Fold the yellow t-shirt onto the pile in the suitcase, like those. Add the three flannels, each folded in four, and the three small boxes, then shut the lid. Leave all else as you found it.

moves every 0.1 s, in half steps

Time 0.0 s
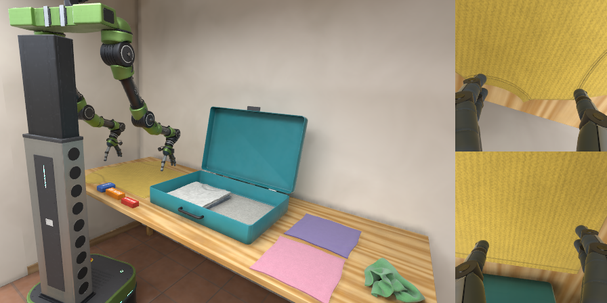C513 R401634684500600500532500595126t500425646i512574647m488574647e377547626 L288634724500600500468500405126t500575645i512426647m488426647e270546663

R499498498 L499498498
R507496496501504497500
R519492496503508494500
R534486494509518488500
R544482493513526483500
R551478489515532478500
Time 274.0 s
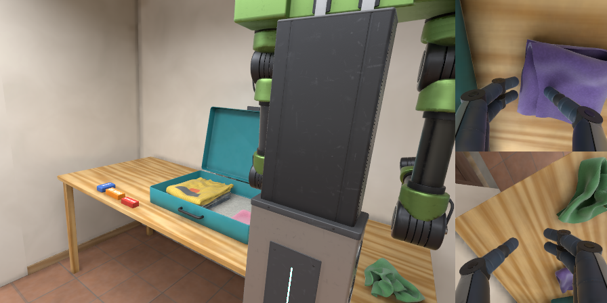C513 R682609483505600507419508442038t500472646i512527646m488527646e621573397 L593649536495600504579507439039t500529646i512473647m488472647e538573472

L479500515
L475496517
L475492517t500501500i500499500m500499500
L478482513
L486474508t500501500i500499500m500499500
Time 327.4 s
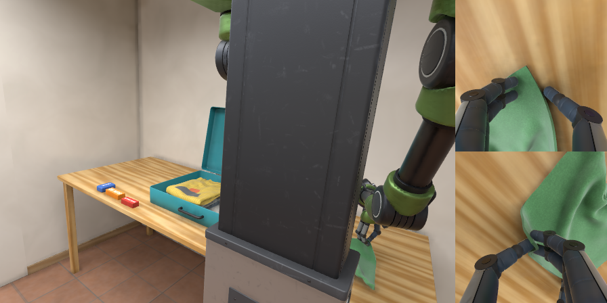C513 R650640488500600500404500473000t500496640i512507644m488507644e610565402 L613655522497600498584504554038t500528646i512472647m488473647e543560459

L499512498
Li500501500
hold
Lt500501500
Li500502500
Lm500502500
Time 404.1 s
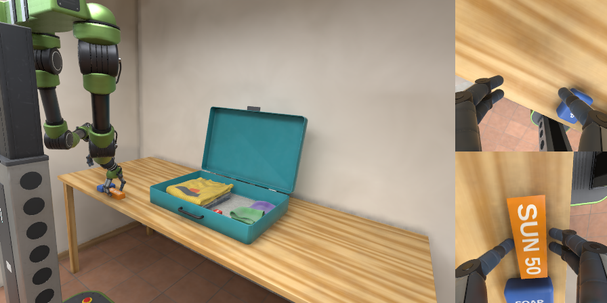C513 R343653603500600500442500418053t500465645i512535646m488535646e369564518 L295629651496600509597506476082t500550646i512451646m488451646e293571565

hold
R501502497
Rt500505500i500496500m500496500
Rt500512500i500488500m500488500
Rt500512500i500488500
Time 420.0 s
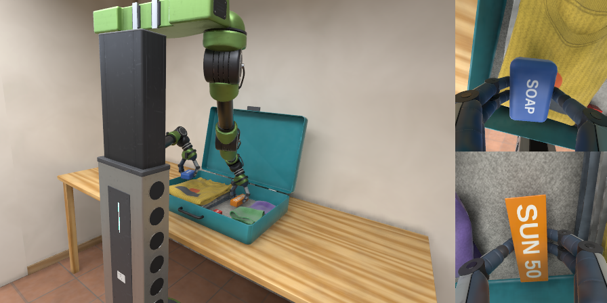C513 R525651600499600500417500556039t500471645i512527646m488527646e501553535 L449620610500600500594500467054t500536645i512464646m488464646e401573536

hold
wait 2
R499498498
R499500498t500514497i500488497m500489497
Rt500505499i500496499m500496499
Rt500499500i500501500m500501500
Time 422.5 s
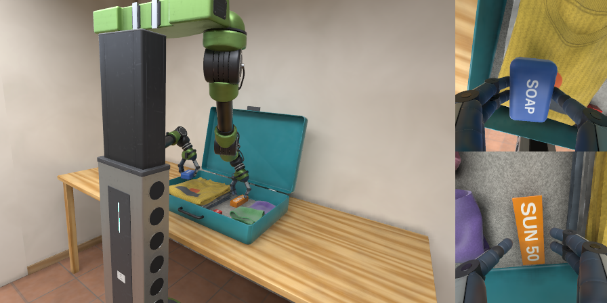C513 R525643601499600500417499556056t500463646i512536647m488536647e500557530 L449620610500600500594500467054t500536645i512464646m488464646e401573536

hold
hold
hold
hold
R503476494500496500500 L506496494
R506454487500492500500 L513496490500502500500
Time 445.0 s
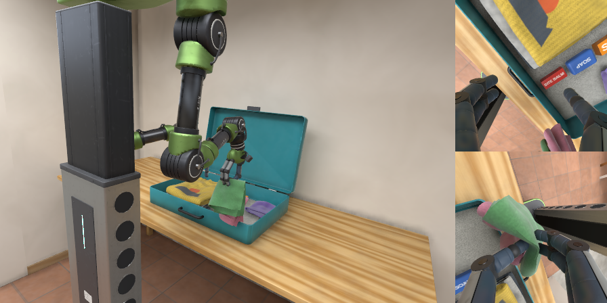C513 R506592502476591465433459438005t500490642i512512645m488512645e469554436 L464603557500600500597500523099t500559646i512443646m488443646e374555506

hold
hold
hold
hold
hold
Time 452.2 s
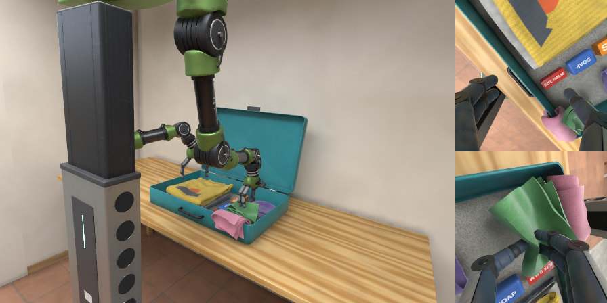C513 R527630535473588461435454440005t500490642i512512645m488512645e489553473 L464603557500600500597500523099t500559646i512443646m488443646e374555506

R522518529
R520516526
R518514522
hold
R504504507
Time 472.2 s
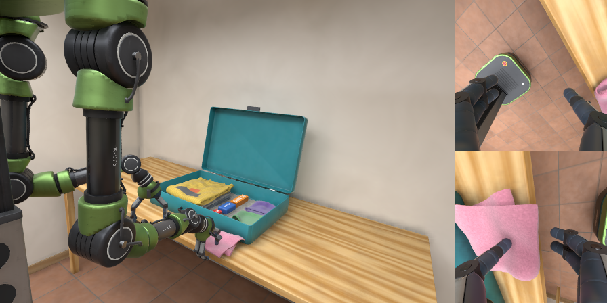C513 R491655480521593531444538426058t500462646i512537647m488537647e438581375 L428628489500600500597500523099t500559646i512443646m488443646e338580438

R502502503t500503500i500498500m500498500
R504504507499502498500t500509499i500493499m500493499
R505504509t500502500i500499500m500499500
R505502509t500510498i500491499m500491499
R504498507500500500500t500503500i500497500m500497500
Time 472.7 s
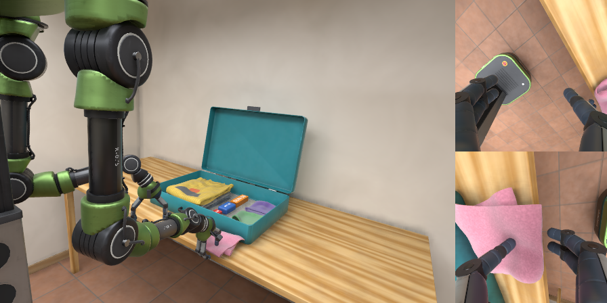C513 R492655482522593531443538427044t500470645i512531646m488530646e438581377 L428628489500600500597500523099t500559646i512443646m488443646e338580438

R504496507t500506499i500495499m500495499
R503494505t500516496i500488497m500488497
R503492505t500503501i500496500m500496500
R503492505t500500502i500497501m500497501
R503492505t500506499i500495500m500495500
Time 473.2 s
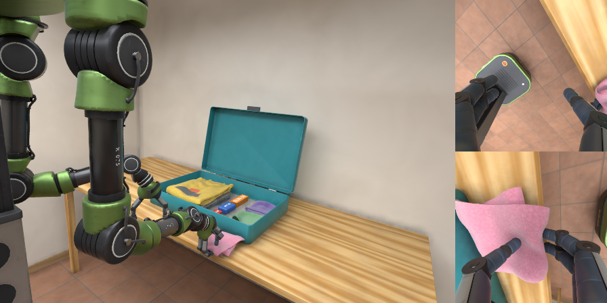C513 R493654483521593531443538427030t500476645i512524646m488524646e439581378 L428628489500600500597500523099t500559646i512443646m488443646e338580438

R504494507t500521492i500484495m500484495
R503496505t500530485i500476491m500476491
R504496507t500521490i500482494m500478492
R503502505t500514494i500486496m500485495
R503502505t500515493i500486495m500485495
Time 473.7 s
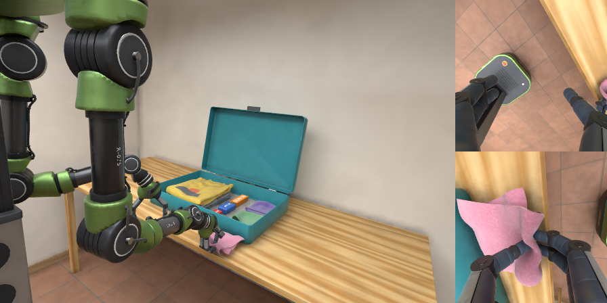C513 R494654485521593531443537427002t500493640i512511643m488511643e439581379 L428628489500600500597500523099t500559646i512443646m488443646e338580438

R504502507t500517492i500485494m500484494
R504502507t500518490i500484493m500483493
Rt500519490i500483493
R502502503m500483493
R501502502
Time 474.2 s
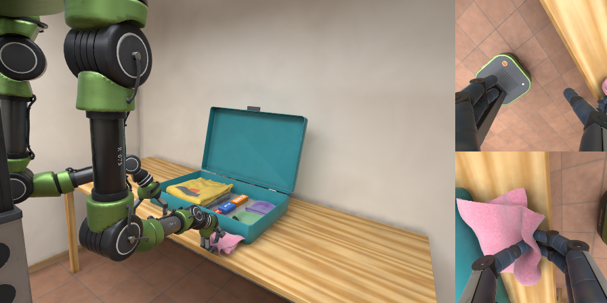C513 R495654486521593531443538427001t500493640i512510644m488511644e440581381 L428628489500600500597500523099t500559646i512443646m488443646e338580438

Rt500518491
Rt500519490
Rt500520489i500482492m500482492
hold
Ri500481491m500481491
Rt500520488
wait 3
R500494500498500501500
R500486500497502502500
R501478502496502505500
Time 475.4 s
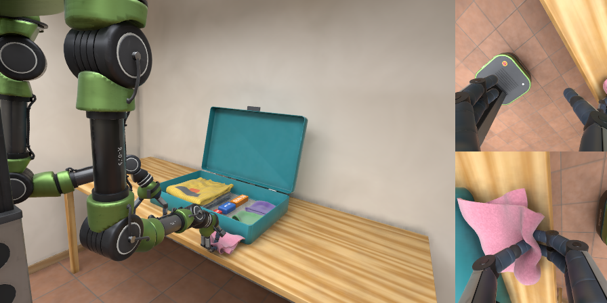C513 R495653486521593530443537426000t500493641i512510644m488510644e440581381 L428628489500600500597500523099t500559646i512443646m488443646e338580438

R499472503494502506500
R499466503494502506500
R500462504492502507500
R504458507491502508500
R507456512489502509500
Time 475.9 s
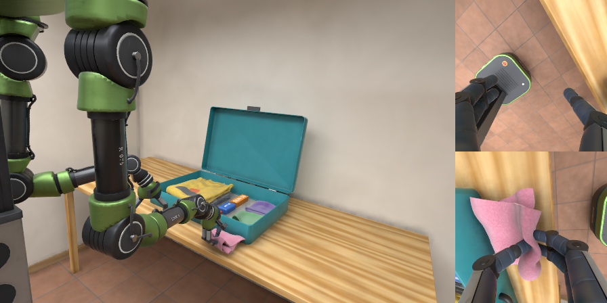C513 R495647487517595525440530426000t500493641i512510644m488510644e441581382 L428628489500600500597500523099t500559646i512443646m488443646e338580438

R510452517487504510500
R511452519485504511500
R514452520484504512500
R513456518484504512500
R512460516487502510500
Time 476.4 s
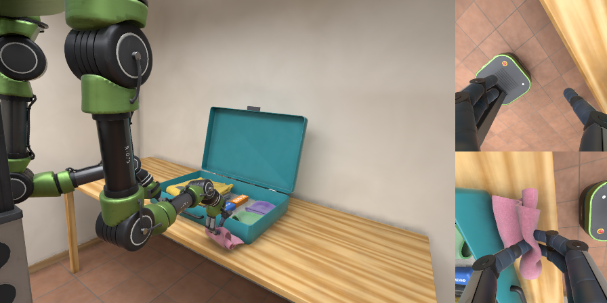C513 R498638491511598515437518425000t500493641i512510644m488510644e444581390 L428628489500600500597500523099t500559646i512443646m488443646e338580438

R509464516490502506500
R506474510
hold
R500494500498500501500
hold
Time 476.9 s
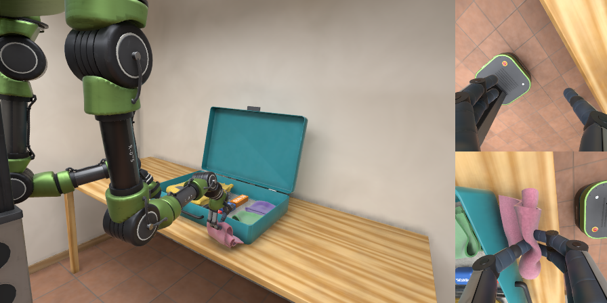C513 R499634492508599512436514425000t500493641i512510644m488510644e446581394 L428628489500600500597500523099t500559646i512443646m488443646e338580438

R499498498
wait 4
R500498500
hold
hold
R500496500 L499496498
R499484498e501484502 L499484498e500486500
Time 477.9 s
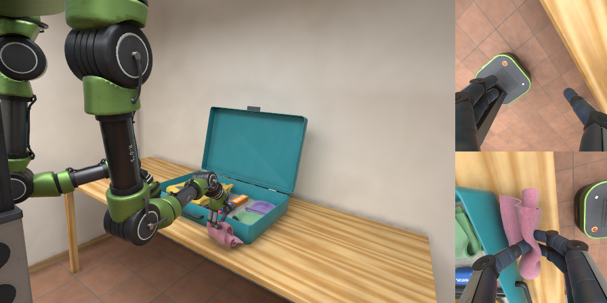C513 R499634492508599511436514425000t500493641i512510644m488510644e446580394 L428628489500600500597500523099t500559646i512443646m488443646e338580438

R499466498e501468502 L499466498e500468500
R499448498e501452502 L499448498e501452502
R499434498e501444502 L499434498e503446501
R497434499e501442502 L499434498e503444501
R497434499e501442502 L499434498e503442501
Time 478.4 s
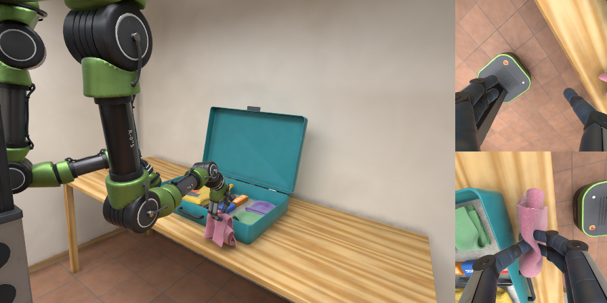C513 R499624492508599511436514425000t500493641i512510644m488510644e446572395 L428618489500600500597500523099t500559646i512443646m488443646e338572438

R497438499e501442502 L499438498e501442502
R499440498e501442502 L499440498e500442500
R499442498e501442502 L499444498e500442500
R499444498e501442502 L499446498e500442500
R499452498e501442502 L499454498e500442500
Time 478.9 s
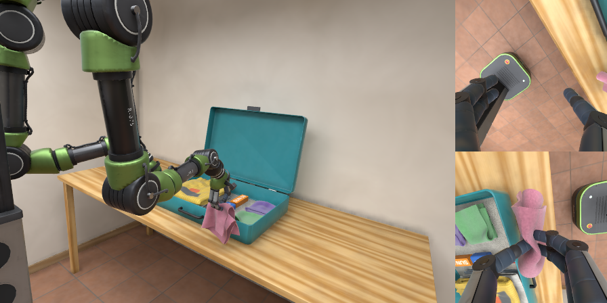C513 R499612493508599511436514425000t500493641i512510644m488510644e446561395 L428606489500600500597500523099t500559646i512443646m488443646e338561438

R499466498e501456502 L499468498e500456500
hold
hold
hold
hold
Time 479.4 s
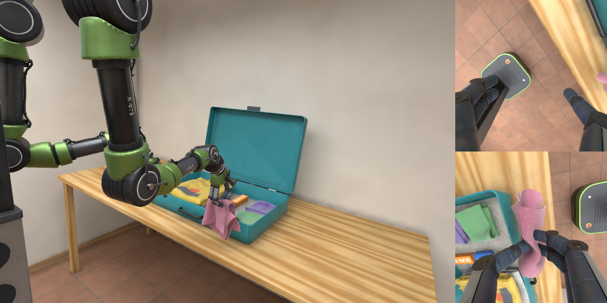C513 R499609493508599511436514425000t500493641i512510644m488510644e446556395 L428604489500600500597500523099t500559646i512443646m488443646e338555438

hold
hold
hold
hold
hold
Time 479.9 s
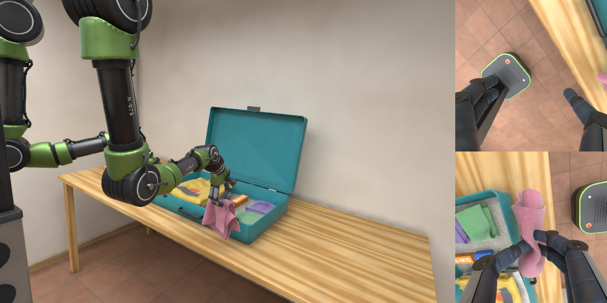C513 R499609493508599511436514425000t500493641i512510644m488510644e446556395 L428604489500600500597500523099t500559646i512443646m488443646e338555438

hold
hold
hold
hold
R518496487500506500500
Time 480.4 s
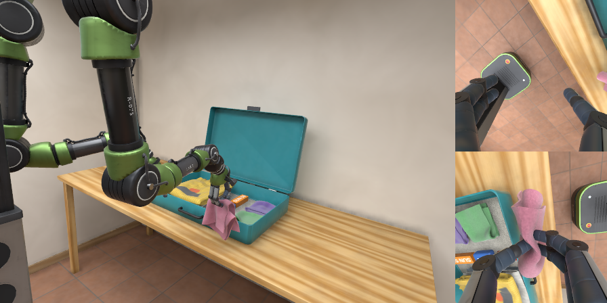C513 R499609493508599511436514425000t500493641i512510644m488510644e446556395 L428604489500600500597500523099t500559646i512443646m488443646e338555438

R538496473502512499500
R560494460501520497500
R575494449502528496500
R586492445502532496500
R594492438501534495500
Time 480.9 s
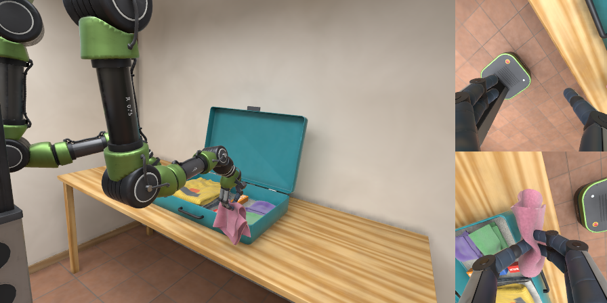C513 R512609484511599511425516436000t500493641i512510644m488510644e447556393 L428604489500600500597500523099t500559646i512443646m488443646e338555438

R598492438501530495500
R598494438501528495500
R599496440501524495500
R599498440501522495500
R601498439501522495500
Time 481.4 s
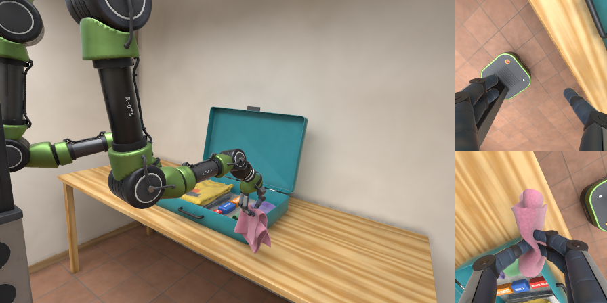C513 R532608473516598510415519450000t500493641i512510644m488510644e450555394 L428604489500600500597500523099t500559646i512443646m488443646e338555438

R600498437501522495500
R601498439501522495500
R601498439501522495500
R601498439501522495500
R599496440503522494500
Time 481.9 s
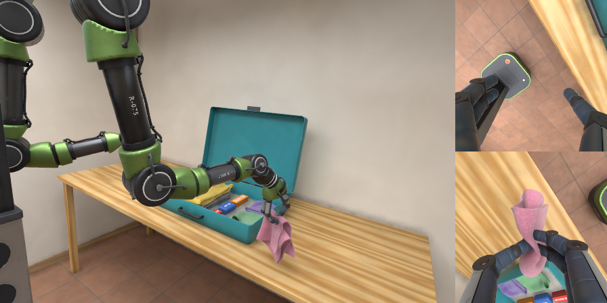C513 R552608461520598508410522463000t500493641i512510644m488510644e456554396 L428604489500600500597500523099t500559646i512443646m488443646e338555438

R595498440503520494500
R591498445501520495500
R582498450501518495500
R570496457500514496500
R546496468500510496500
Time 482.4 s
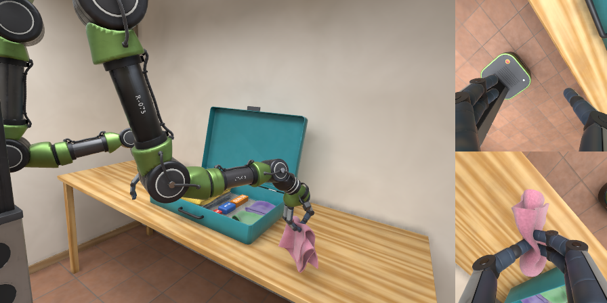C513 R569608451524597507407525474000t500493641i512510644m488510644e464552398 L428604489500600500597500523099t500559646i512443646m488443646e338555438

hold
hold
hold
hold
R498498501
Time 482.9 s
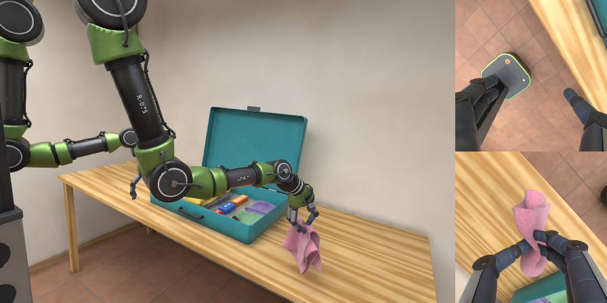C513 R571608449525597506406526476000t500493641i512510644m488510644e466552398 L428604489500600500597500523099t500559646i512443646m488443646e338555438

hold
hold
B501500500
B506499500
B515496500
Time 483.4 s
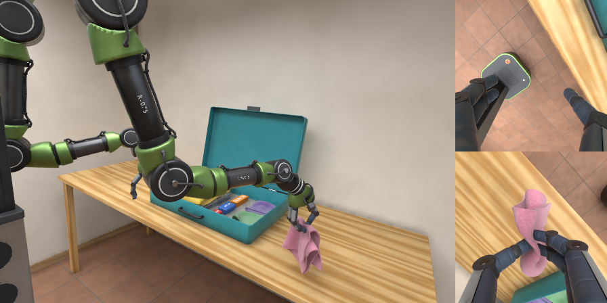C513 R571607450525597507406526476000t500493641i512510644m488510644e466552399 L429603489500600500597500523099t500559646i512443646m488443646e339555439

B525494500
B533492499
B541490499
B547487499
B552486499
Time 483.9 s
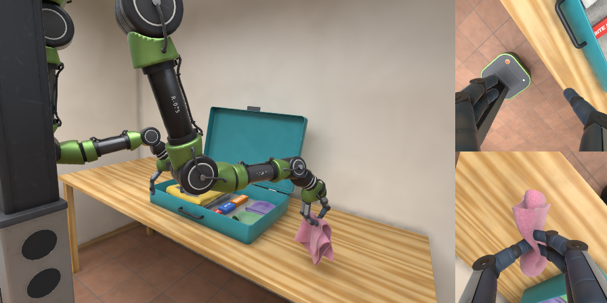C513 R588608464525597506406526476000t500493641i512510644m488510644e480552411 L445604504500600500597500523099t500559646i512443646m488443646e353555452

B556486499
B558486499
B558485500
B557486500
L496498498 B554486499
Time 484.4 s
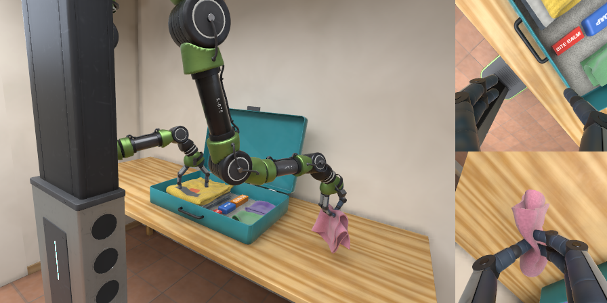C513 R611608485525597506406526476000t500493641i512510644m488510644e504552431 L469604524500600500597500523099t500559646i512443646m488443646e376555472

B550487499
B544489499
B538491499
B529493499
R494494497 B521495500
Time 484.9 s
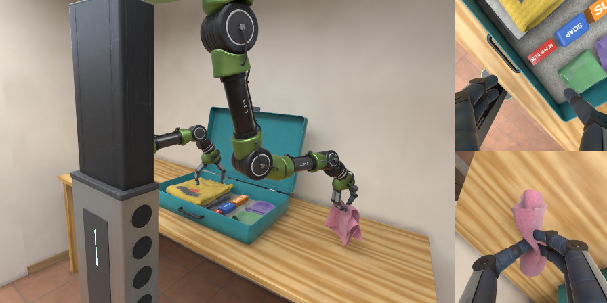C513 R627608498525597506406526477000t500493641i512510644m488510644e520552446 L485604538500600500598500522099t500559646i512443646m488443646e393555487

B511497500
hold
hold
hold
hold
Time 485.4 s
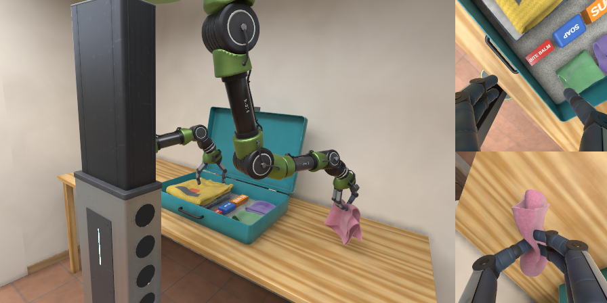C513 R628608498525597506406526477000t500493641i512510644m488510644e522552448 L486603538500600500598500522099t500559646i512443646m488443646e395555489

hold
hold
hold
hold
hold
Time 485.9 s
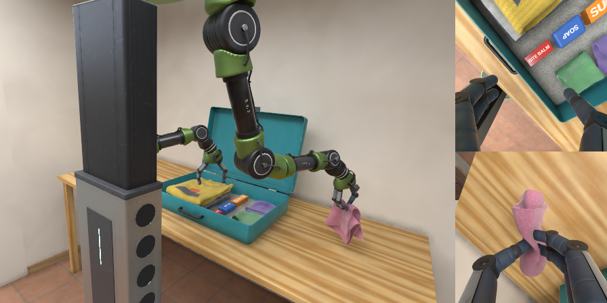C513 R628608499525597506406526477000t500493641i512510644m488510644e523552448 L486604539500600500598500522099t500559646i512443646m488443646e396555489

R496496498
hold
hold
hold
hold
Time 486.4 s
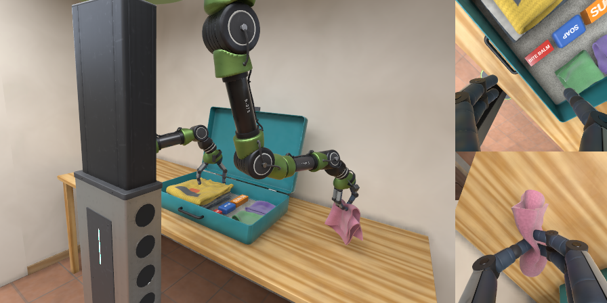C513 R628608499525597506406526477000t500493641i512510644m488510644e523552448 L486604539500600500598500522099t500559646i512443646m488443646e396555489

hold
hold
hold
hold
R497512499501500497500
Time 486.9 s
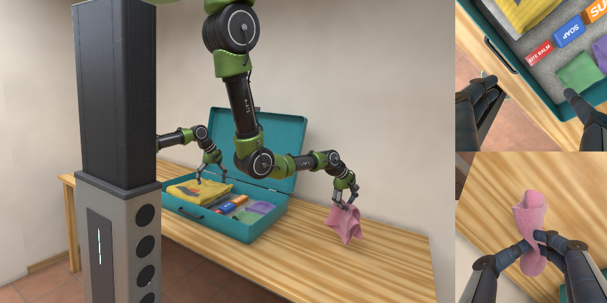C513 R628608498525597506406526477000t500493641i512510644m488510644e523552448 L486603539500600500598500522099t500559646i512443646m488443646e395555489

R495526499501498495500
R489542497504496491500
R484548496505496488500
R475552494504496486500
R467550491503496489500
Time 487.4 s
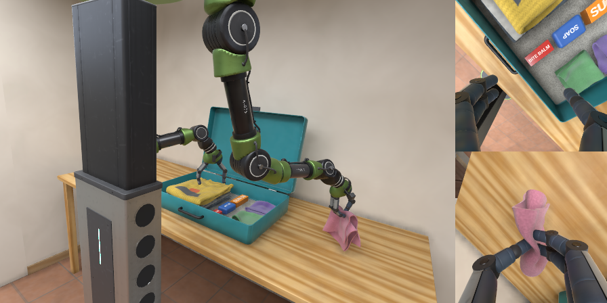C513 R626616498531595508409532475000t500493641i512510644m488510644e520553446 L486603539500600500598500522099t500559646i512443646m488443646e396555489

R456546488504498491500
R448542486503498494500t500520488
R443536482501500495500
R441534481501500495500
R438534481
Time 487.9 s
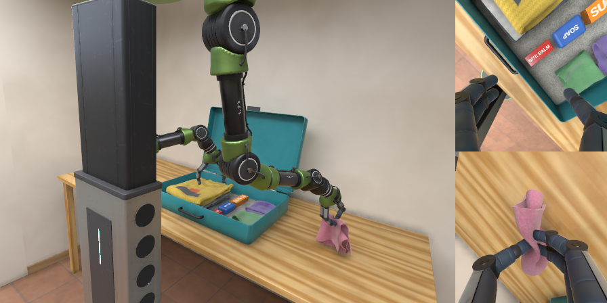C513 R616625495535593510410537475000t500493641i512510644m488510644e511555442 L486603539500600500598500522099t500559646i512443646m488443646e396555489

R439534482
R442534483501500497500
R443534482
R444536484
R444536484
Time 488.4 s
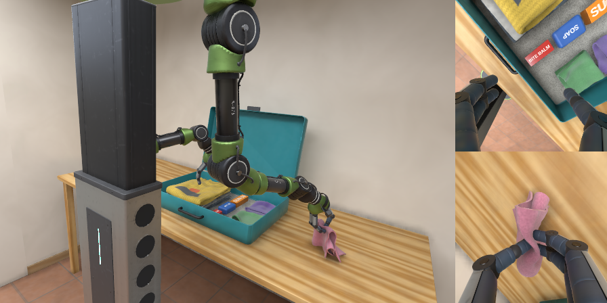C513 R605632492536593510411538475000t500493641i512510644m488510644e503556437 L486603539500600500598500522099t500559646i512443646m488443646e396555489

R447536485
R450536485501500502500
R452536486499500503500
R455536487499500505500
R457536486497500506500
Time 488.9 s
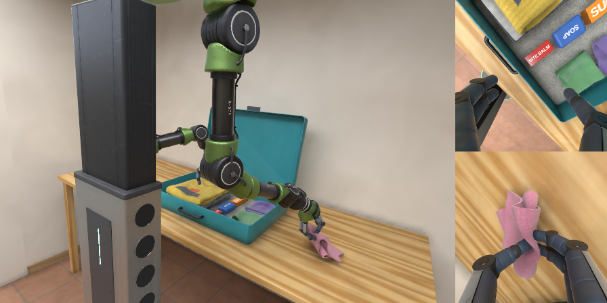C513 R596639490535593510410536475000t500493641i512510644m488510644e498556434 L486603539500600500598500522099t500559646i512443646m488443646e396555489

R460536486498500508500
R462536487498500508500
R463534489498500508500
R466532490498500508500
R469530490
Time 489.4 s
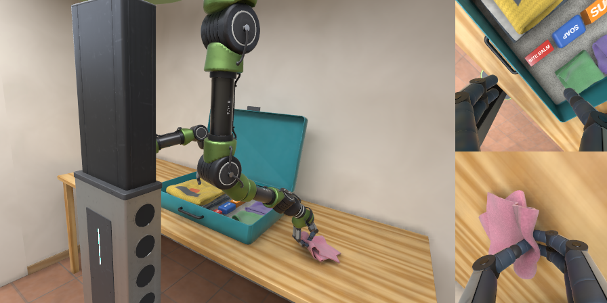C513 R589646488530595508408531474000t500493641i512510644m488510644e496556433 L486603539500600500598500522099t500559646i512443646m488443646e396555489

R472530491500500507500
R474528492498500508500
R475526494498500508500
R478524494498500508500
R481520495
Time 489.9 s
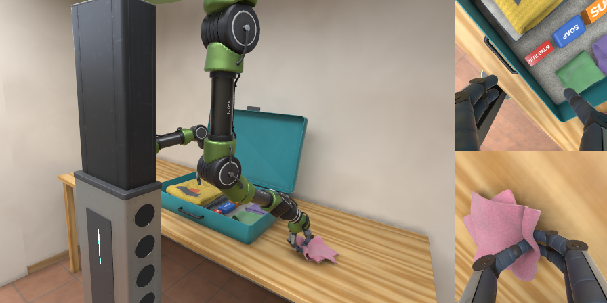C513 R584652486525597507407526474000t500493641i512510644m488510644e496556432 L486604539500600500598500522099t500559646i512443646m488443646e396555489

R483516494499500505500
R488512495
hold
R496502498
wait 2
Rt500520489
Rt500513494i500488495m500488495
Rt500498501i500500499m500500499
